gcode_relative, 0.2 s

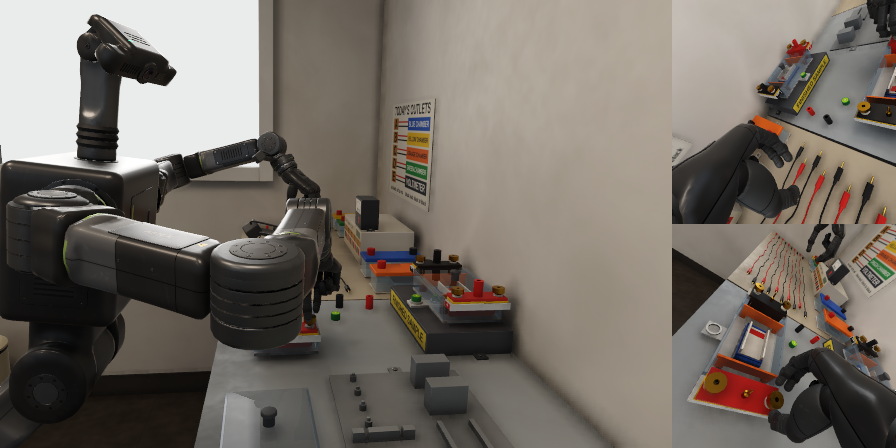R 402 -9 99, 0 0 -100, 25 97 0, 31, tips 15 24 124, 24 69 125, 7 70 125, -10 40 63, -22 40 57. L 417 432 192, 0 0 -100, -86 51 -1, 30, tips 15 -24 124, 24 -70 126, 7 -70 125, -10 -40 66, -21 -39 60. Base. Camera 326 -903 442, 13 97 -19, 99 -13 3

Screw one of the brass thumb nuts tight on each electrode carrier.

T1 G91 G1 X-0.8 Y-0.5 Z24.5 A0.0 B0.0 C0.0 S31.2
T1 M100 (ring) 0.0 0.1 1.0
T1 M100 (little) -0.7 0.0 1.1
T2 G91 G1 X0.0 Y0.0 Z0.0 A0.0 B0.0 C0.0 S30.3
